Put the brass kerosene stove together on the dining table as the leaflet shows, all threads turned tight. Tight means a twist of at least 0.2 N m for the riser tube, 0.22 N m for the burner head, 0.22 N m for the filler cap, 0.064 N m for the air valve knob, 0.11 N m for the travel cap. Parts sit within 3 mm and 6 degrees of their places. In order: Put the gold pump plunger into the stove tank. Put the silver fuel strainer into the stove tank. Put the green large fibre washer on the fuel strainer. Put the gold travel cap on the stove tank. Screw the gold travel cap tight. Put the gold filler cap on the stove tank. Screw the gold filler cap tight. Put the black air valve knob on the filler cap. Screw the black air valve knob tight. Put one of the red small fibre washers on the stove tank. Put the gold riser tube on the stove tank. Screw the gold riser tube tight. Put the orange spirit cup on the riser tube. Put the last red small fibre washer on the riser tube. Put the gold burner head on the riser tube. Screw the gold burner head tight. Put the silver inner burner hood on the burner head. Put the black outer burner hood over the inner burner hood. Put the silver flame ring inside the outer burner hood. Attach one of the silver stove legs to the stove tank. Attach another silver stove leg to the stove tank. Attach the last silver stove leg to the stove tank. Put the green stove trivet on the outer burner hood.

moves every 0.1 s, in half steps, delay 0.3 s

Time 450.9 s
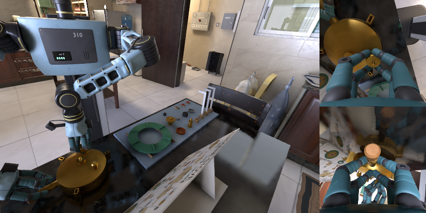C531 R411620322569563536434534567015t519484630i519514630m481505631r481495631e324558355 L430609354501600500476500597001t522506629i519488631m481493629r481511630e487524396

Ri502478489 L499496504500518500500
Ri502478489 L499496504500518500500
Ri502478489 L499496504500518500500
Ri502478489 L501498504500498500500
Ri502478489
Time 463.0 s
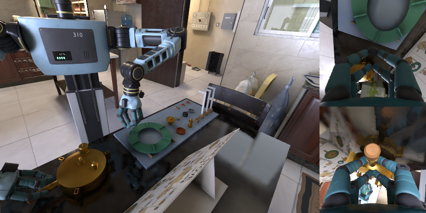C531 R411620322569563536434534567015t519484630i519514630m481505631r481495631e324558355 L470595374493599485590500456017t518517631i519483630m481492628r481507628e520517441

Ri504479489 L382480436498486500500e422490388
Ri504479489 L379488440498488500500e413494395
Ri504479489 L381502446498488502500
Ri504479489 L399524458
Ri504479489 L425542470496494503500
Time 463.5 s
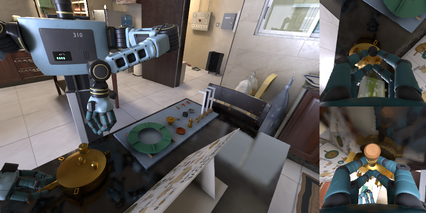C531 R411620322569563536434534567014t518484630i519514630m481505631r481495631e324558355 L446590358495599484594499467017t518517631i519483630m481492628r481507628e508514415

Ri504479489 L457548484
Ri504479489 L481540495
Ri504479489 L496526501
Ri504479489
Ri504479489
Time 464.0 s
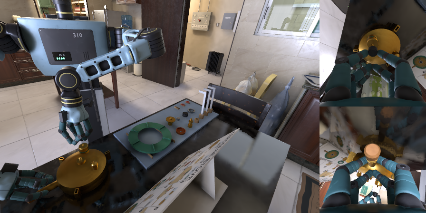C531 R411620322569563536434534567014t518484630i519514630m481505631r481495631e324558355 L428596350496599483596500472017t518517631i519483630m481492628r481507628e492518400

Ri504479490
Ri504479490
Ri504479490
Ri504479490
Ri503479490
Ri503479490
Ri503479490 L503498504
Ri503479490
Ri503479490
Ri503479490
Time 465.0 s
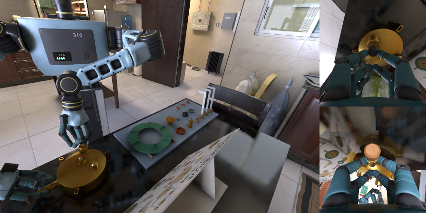C531 R411620322569563536434534567014t518484630i519514630m481505631r481495631e324558355 L428599350495598483596500472017t518517631i519483630m481492628r481507628e492520399

Ri503479490
Ri503479490
Ri503479490
Ri503479490
Rt501513495i503479490
Ri503479490
Ri503479490
Ri503479490
Ri503479490
Ri503479490
Ri503479490 L500500502
Ri503479490 L500502500
Ri503479490 L502506500
Ri503479490 L502508502
Ri503479490 L502510502
Ri503479490 L500510502
Ri503479490 L500512502
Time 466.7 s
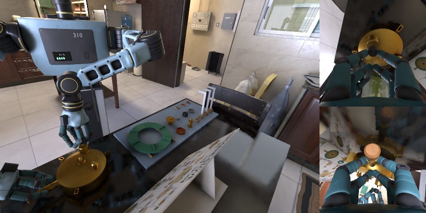C531 R411620322569563536434534567015t519484630i519514630m481505631r481495631e324558355 L428599350495598483596500472017t518517631i519483630m481492628r481507628e492520399

Ri503479490 L501512504
Ri503479490 L501514504
Ri503479490 L501510504
Ri503479490 L500506502
Ri503479490
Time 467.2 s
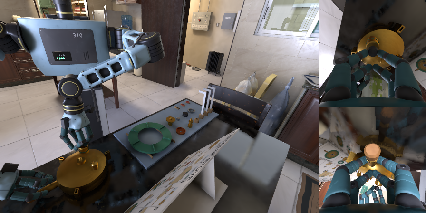C531 R411620322569563536434534567015t519484630i519514630m481505631r481495631e324558355 L428602350495598483596500472017t518517631i519483630m481492628r481507628e491521399

Ri503479490
Ri503479490 L500498502
Ri503479490
Ri503479490
Ri503479490
Ri503479490
Ri503479490
Ri503479490 L500500502500506500500t500493498i500510497m500502499r500498499
Ri503479490 L499500504500526500500t500492497i500512496m500503498r500497498
Ri503479490 L495500507500552500500t500491497i500513496m500505498r500495498
Ri503479490 L491500509500586500500i500514495
Ri503479490 L490500514500614500500
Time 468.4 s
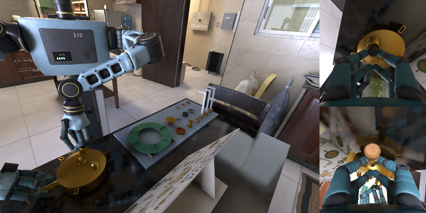C531 R411620322569563536434534567015t519484630i519514630m481505631r481495631e324558355 L428603350495598483596500471017t518517631i519484630m481492628r481507628e491522399

Ri503479490 L490500516498630500500
Ri503479490 L493500519498638500500
Ri503479490 L495500521500640500500
Ri503479490 L499500522500640500500
Ri504479490 L503500522500642502500
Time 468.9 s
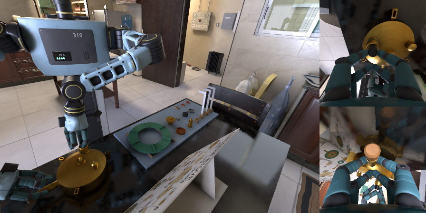C531 R411620322569563536434534567015t519484630i519514630m481505631r481495631e324558355 L426603351486598489561500421016t518516631i519483631m481493628r481506628e493523400

Ri504479490 L507500521500642502500
Ri504479490 L511500519500642502500
Ri504479490 L514500516498640500500e478502487
Ri504479490 L518500514498640500500e476500485
Ri504479490 L520500511500640500500e476496485
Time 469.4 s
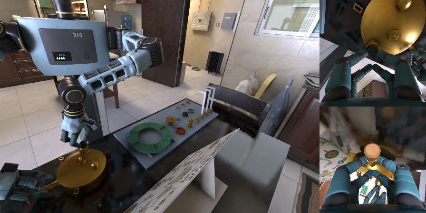C531 R411620322569563536434534567015t519484630i519514630m481505631r481495631e324558355 L426603356483598507464500407016t518516631i519483631m481493628r481506628e491526399

Ri504479490 L521500507500640500500e476496485
Ri504479490 L521500503500640500500
Ri504479490 L520500499500640500500
Ri504479490 L520500495500640500500
Ri504479490 L517500492500640500500
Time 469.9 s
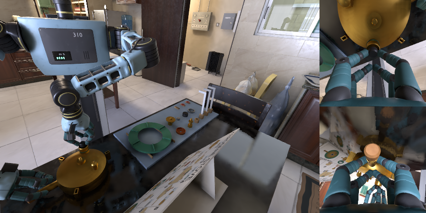C531 R411620322569563536434534567015t519484630i519514630m481505631r481495631e324558355 L429603359497598518401500483016t518516631i519484631m481493628r481506628e487526396

Rt499513495i504479490 L514500488500642500500
Ri504479490 L512500484500642500500
Ri504479490 L510500482500640500500
Rt500513495i504479490 L506500483500640500500
Ri504479490 L501500482500640500500
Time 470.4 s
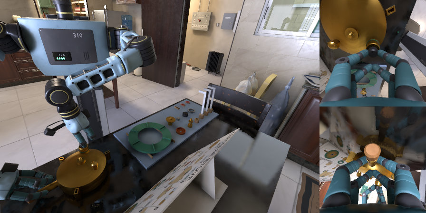C531 R411620322569563536434534567015t518484630i519514630m481505631r481495631e324559355 L433603357513598512435500576016t518516631i519484631m481493628r481506628e484524394

Ri504479490 L496500482500640498500
Ri504479490 L492500485500634498500e509482505
Ri504479490 L492500489500614500500
Ri504479490 L493500493500588500500t500493498i500509497m500503499r500497499
Ri504479490 L495500497500558500500t500498500i500503500m500501500r500499500
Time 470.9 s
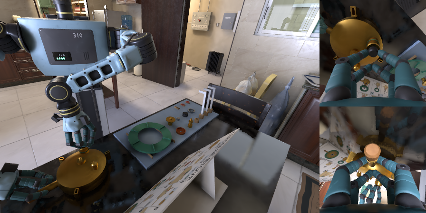C531 R411620322569563536434534567015t518484630i519514630m481505631r481495631e324559355 L434603353517598495532499595016t518517631i519485630m481493628r481506628e485522395

Ri504479490 L498500498500532500500t500501500i500499500m500499500r500501500
Ri504479490 L500500502500508500500t500503500i500497500m500497500r500503500
Ri504479490 L503500504500490500500t500505500i500495500m500495500r500505500
Ri503479490 L505500507498466500500
Ri503479490 L508498511498440500500t500501500i500498500m500493501r500508501
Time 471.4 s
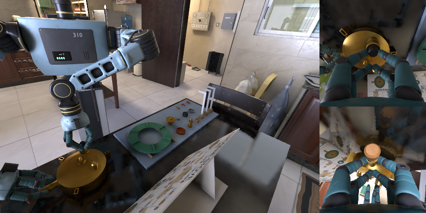C531 R411620322569563536434534567015t518484630i519514630m481505631r481495631e324558355 L432603350511598486580499559018t518518631i519484631m481492628r481507628e486519396

Ri503479490 L508498513500406500500i500499500m500492502r500509502
Ri503479490 L508498517500380500500m500492502r500509502
Ri503479490 L507498519500362500500i500499500m500494502r500506502
Ri503479490 L503500522500356500500t500501500r500504501
Ri503479490 L499500524500354500500m500498501
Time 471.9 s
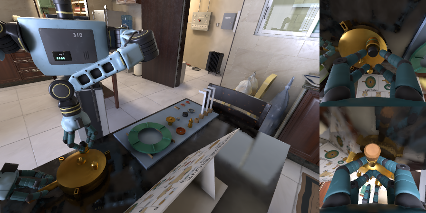C531 R411620322569563536434534567015t518484630i519514630m481505631r481495631e324558355 L433603352515598490560500580026t518522631i519479631m481485629r481515629e485520395

Ri503479490 L497498523500354500500
Ri503479490 L493500521500352500500m500499500e500512500
Ri503479490 L488498518500352498500
Ri503479490 L486498514500354498500
Ri503479490 L483498510500354500500
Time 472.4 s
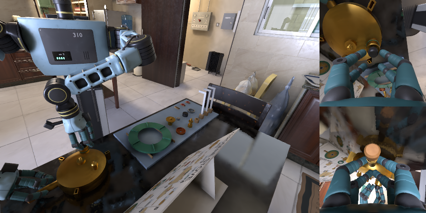C531 R411620322569563536434534567015t518484630i519514630m481505631r481495631e324558355 L434603356516598508461499592027t518522631i519478631m481479631r481521631e484524394

Ri503479490 L483500506500354500500
Ri503479490 L480500503500352500500
Ri503479490 L482500499500352500500
Ri503479490 L483498496500354500500
Ri503479490 L485498492500354500500
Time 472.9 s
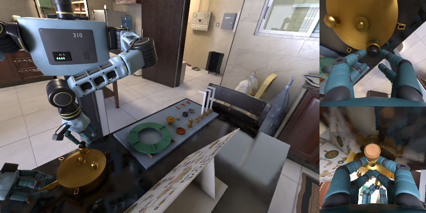C531 R411620322569563536434534567015t518484630i519514630m481505631r481495631e324558355 L430603358501598518400500510028t518522631i519478631m481478631r481521631e486526396

Ri503479490 L488498489500354500500e520490511
Ri503479490 L490500485500352500500
Ri503479490 L496500484500352500500
Ri503479490 L499498482498352502500
Ri503479490 L504498483498354502500
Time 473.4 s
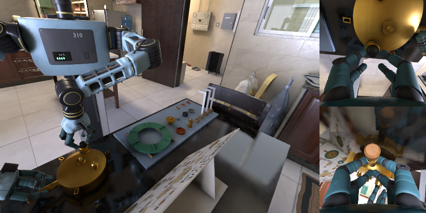C531 R411620322569563536434534567015t518484630i519514630m481505631r481495631e324558355 L426603357485598510444500417028t518522631i519478631m481478631r481521631e490526398

Ri503479490 L508498485500354502500
Ri503479490 L510498486500354500500
Ri503479490 L514498488500352500500
Ri503479490 L515500492500358500500
Ri503479490 L516500496498378500500e489494491
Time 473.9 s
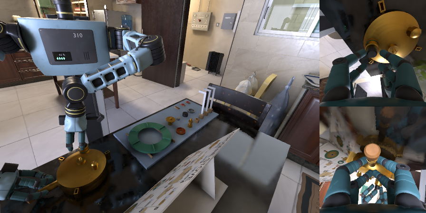C531 R411620322569563536434534567015t518484630i519514630m481505631r481495631e324559355 L426603352484598491547500412028t518522631i519478631m481478631r481521631e493524400

Ri503479490 L512498500498406500500t500495500i500505500m500505500r500496500
Ri503479490 L508498501500440500500
Ri503479490 L506498503500466500500t500495500i500505500
Ri503479490 L502500502500484500500t500495500i500505500m500504500r500496500
Ri502479490 Lt500499500i500500499m500504501r500496501
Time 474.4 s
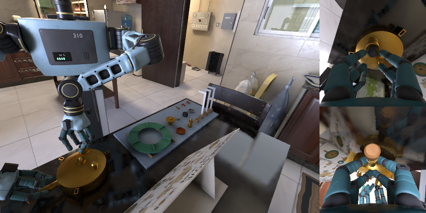C531 R411620322569563536434534568015t518484630i519514630m481505631r481495631e324559355 L429603350498598482599500487026t518521631i519479631m481479631r481521631e491523398

Ri502479490 Li500500499m500504500
Ri502479490 Lm500505500r500496500
Ri502479490 Lm500506500r500495500
Ri502479490 L501498504i500499500r500494500
Ri502479490 Lm500505500r500495500
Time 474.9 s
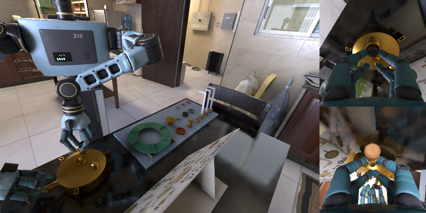C531 R411620322569563536434534567015t518484630i519514630m481505631r481495631e324559355 L430603350501598482600499502020t518517632i519481631m481486631r481515631e490523398

Ri502479490 Lm500506500r500495500
Ri502479490 L498500502500514500500t500498499m500501499r500498499
Ri502479490 L496500503500536500500t500495498i500506498m500505497r500495497
Ri502479490 L493500505500568500500t500492497i500511497m500509495r500490495
Ri502479490 L487498508500600502500t500491497i500513496m500512494r500488494
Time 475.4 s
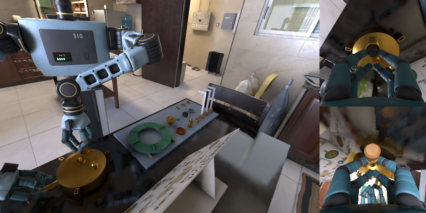C531 R411620322569563536434534567015t518484630i519514630m481505631r481495631e324559355 L430603350501598482600499502021t518518632i519481631m481493631r481508631e490522398

Ri502479490 L485498510500622502500r500489495
Ri502479490 L486498512500634500500e507502505
Ri502479490 L488498516498638500500e505504503
Ri502479490 L491498519498638500500e502506502
Ri502479490 L495498521500638502500e498508498
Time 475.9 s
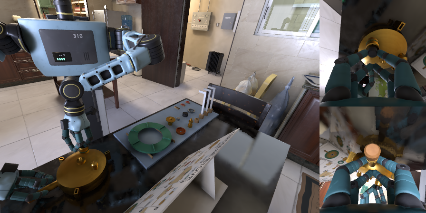C531 R411620322569563536434534567015t518484630i519514630m481505631r481495631e324559355 L428603350492598485588500452016t518516631i519483630m481494630r481506630e492523399

Ri502479490 L499498520500638500500e494514497
Ri502479490 L503498522500640500500e489516493
Ri502479490 L505498522500640500500e484510490
Ri502479490 L509498521500640502500
Ri502479490 L512498516500638502500
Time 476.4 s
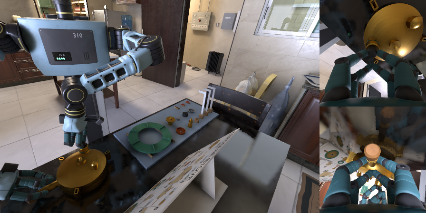C531 R411620322569563536434534567015t518484630i519514630m481505631r481495631e324558355 L425603354482598499506500400016t518515631i519483631m481494630r481506630e492524399

Ri502479490 L516498514500638502500
Ri502479490 L518498512498638500500
Ri502479490 L519498507498638500500
Ri502479490 L521498503500638500500
Ri502479490 L520498499500638500500
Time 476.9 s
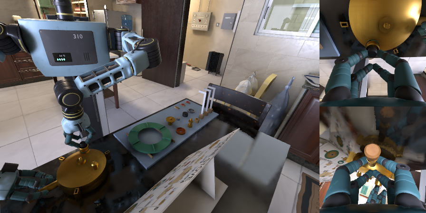C531 R411620322569563536434534568015t518484630i519514630m481505631r481495631e323559355 L427603358489598515418500442016t518515631i519483631m481494630r481506630e489526397

Ri502479490 L520498495500638500500e478486489
Ri502479490 L517498492500638500500
Ri502479490 L515498490500638500500
Ri502479490 L512500488498638500500
Ri501479490 L510498484498638500500
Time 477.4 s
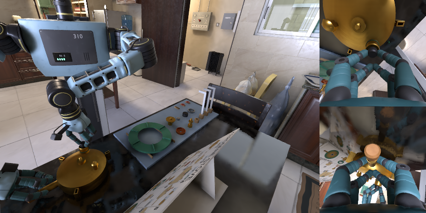C531 R411620322569563536434534567015t518484630i519514630m481505631r481495631e324559355 L431603358506598517408499539016t518515631i519483631m481494630r481506630e485526395

Ri501479490 L506498483498638500500
Ri501479490 L501498482500638500500
Ri501479490 L498498482500638500500
Ri501479490 L494498485500638500500
Ri501479490 L492498487500624500500
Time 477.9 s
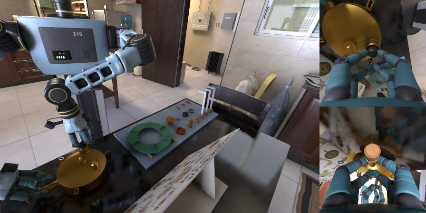C531 R411620322569563536434534567015t518484630i519514630m481505631r481495631e324558355 L434603355518598503484500599016t518516631i519484630m481494630r481506630e483522394

Ri501479490 L493498491500602500500i500510496m500510495r500490495
Ri501479490 L493498495500572500500t500496499i500505498m500505498r500495498
Ri501479490 L496498499500544500500t500501500i500499500m500499500r500501500
Ri501479490 L498498500500518500500t500503500i500498500m500498500r500502500
Ri501479490 L500498502500500500500t500504500i500496500m500496500r500504500
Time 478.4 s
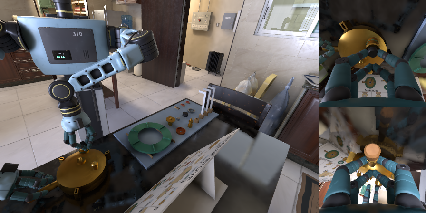C531 R411620322569563536434534567015t518484630i519514630m481505631r481495631e324558355 L433603351513598488570499571016t519516631i519484630m481494630r481506630e486520395

Ri501479490 L503500504500478500500t500507500i500493500m500487500r500512500
L505500507498454500500i500495500m500487500r500513500
L508500511498422500500t500501500i500499500
L510498515500392500500m500494500r500506500
L509498519500370500500m500497501r500503501
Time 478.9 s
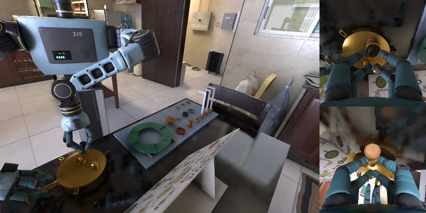C531 R411620322569563536434534567015t518484630i519514630m481505631r481495631e324558355 L432603350511598486580499560025t519521631i519479631m481489630r481511630e486520396

L507500523500358500500
L501500524500354500500e491510495
L499498522500354500500
L495498521500354500500
L490496518500354500500
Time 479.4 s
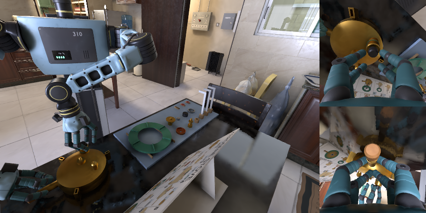C531 R411620322569563536434534567015t518484630i519514630m481505631r481495631e324558355 L434603353518598498516499599027t519522631i519478631m481478631r481522631e484522395

L488500518500352500500
L484500514500352500500
L483500510500354500500
L480500505500354500500
L482498501500354500500
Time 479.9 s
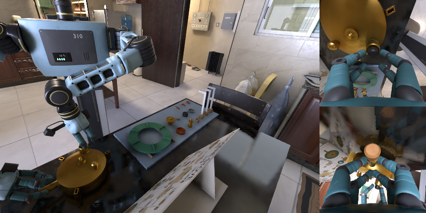C531 R411620322569563536434534567015t518484630i519514630m481505631r481495631e323559355 L432603357510598514421499561027t519522631i519478631m481478631r481522631e484525395

L482498499500354500500
L485498494502352500500
L486500490500352500500
L490500487500352500500e518494512
L492498485500354502500e516488510
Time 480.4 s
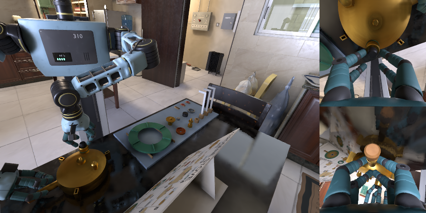C531 R411620322569563536434534567015t518484630i519514630m481505631r481495631e323559355 L428603358493598516409500459027t519522631i519478631m481478631r481522631e488527397

L496498484500354502500
L502498484500354502500
L506498483500352500500
L510500484500352500500
L512500486500352500500
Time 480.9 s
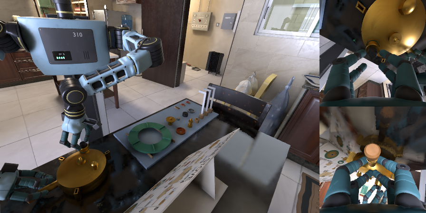C531 R411620322569563536434534567015t518484630i519514630m481505631r481495631e324558355 L425603354482598501493500400027t519522631i519478631m481478631r481522631e492525399

L515498490498354500500e491492493
L515498494498368500500e491492493
L514498498498392500500t500499500m500502500r500498500
L510498501500424500500t500495500i500504501m500506500r500494500
L506498501500454500500
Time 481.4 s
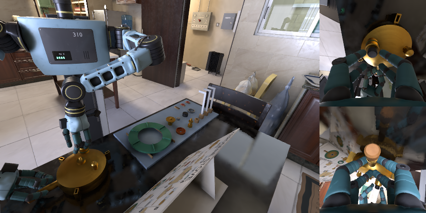C531 R411620322569563536434534567015t518484630i519514630m481505631r481495631e324558355 L428604350491598485584500446027t519522631i519478631m481478631r481522631e492524399

L504500501500476500500t500495500i500504500m500506500r500494500
Lt500495500i500505500m500506500r500494500
Lt500501500i500503500m500506500r500494500
Lt500501500i500501500m500506500r500494500
Lm500506500r500494500
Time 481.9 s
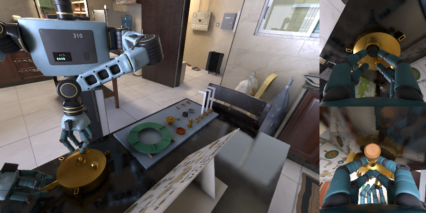C531 R411620322569563536434534567015t518484630i519514630m481505631r481495631e324559355 L430603350500598482600500498020t519517631i519481631m481484631r481517631e491523398

Lm500506500r500494500
Lm500506500r500494500
Lt500496499i500506498m500504498r500496498
L501498504500506500500t500493497i500511496m500508495r500492495
L498498502500526500500t500495499i500508498m500504497r500496497
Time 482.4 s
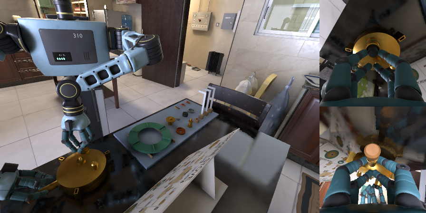C531 R411620322569563536434534567015t518484630i519514630m481505631r481495631e324559355 L430603350500598482600500500020t519518631i519482632m481492631r481508631e490523398

L495498505500554500500t500495499i500508498m500505498r500495498
L489498506500592500500i500509498m500505498r500495498
L485498510500620500500i500509497e511496507
L486500514500638500500t500495498i500510496m500507497r500494497
L488498516500646502500t500494498i500512496m500508497r500492497
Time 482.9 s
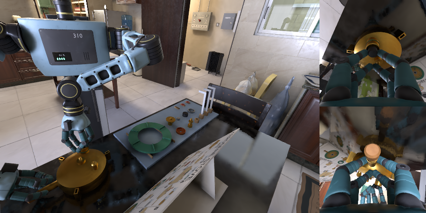C531 R411620322569563536434534567015t518484630i519514630m481505631r481495631e324559355 L429603350498598482599500486017t519516631i519483631m481494631r481506630e491523399

L491498519498648502500t500493498i500512496m500509496r500491496
L495498521498648502500t500492497i500514495m500510495r500490495
L499498522498648500500i500515494m500511494r500489494
L503498522500650500500t500491497
L507498521500650500500
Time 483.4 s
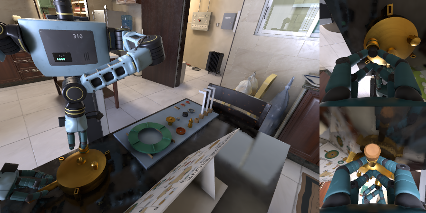C531 R411620322569563536434534567015t518484630i519514630m481505631r481495631e323559355 L426604352484598492545500411016t519516631i519484631m481494631r481506631e493524400

L511500521500650500500e478504487
L514500516500648502500
L516498514500648500500
L519498509500648500500
L521498505500648500500
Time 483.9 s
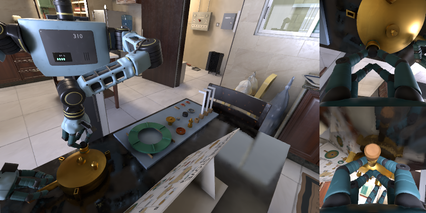C531 R411620322569563536434534567015t518484630i519514630m481505631r481495631e324559355 L426604357486598510442500418016t519516631i519484631m481494630r481506630e490527398

L520498501500648500500
L520498497500650500500
L519498493500650500500
L517498490500648500500
L514500486500648500500
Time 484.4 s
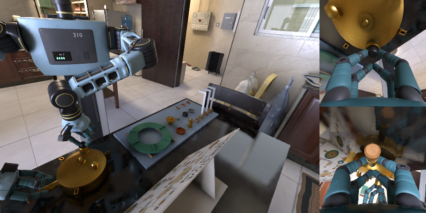C531 R411620322569563536434534567015t518484630i519514630m481505631r481495631e324558355 L430604359502598518401500513016t519516631i519484631m481494630r481506630e485526395

L510500484500648500500e498480498
L505498481500648500500e500478500
L501498482500648500500
Rt501514495i499480491 L496498482500648500500
L494500485500642500500
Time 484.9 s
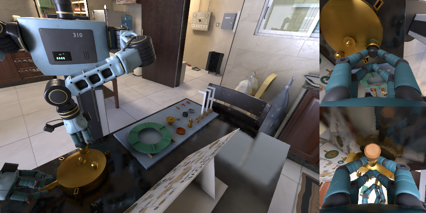C531 R411620322569563536434534567015t518484630i519514630m481505631r481495631e324558355 L434604356517598507466500594016t519516631i519484631m481494630r481506630e483524394

L490498489500622500500
Rt500513495i499479490 L493498493500594500500t500494498i500510497m500508497r500492497
L495498497500560500500t500498499i500503499m500502499r500498499
L498498500500532500500t500501500i500499500m500499500r500501500
L500500502500510500500t500503500i500497500m500497500r500503500
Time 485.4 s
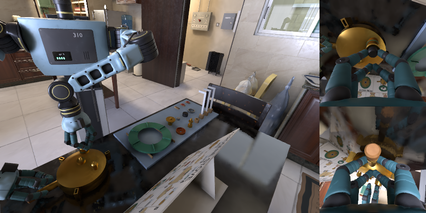C531 R411620322569563536434534567015t519484630i519515630m481505631r481495631e324558355 L433604351514598489564500577016t519516631i519484631m481494630r481506630e485520395

L501500504500490500500t500505500i500495500m500494500r500506500
L503500506500468500500t500508500i500492499m500487500r500513500
L505498507500444500500t500503500i500495500m500488501
L508498511500412500500i500499500m500491501r500509501
L510498515500384500500i500502500m500495500
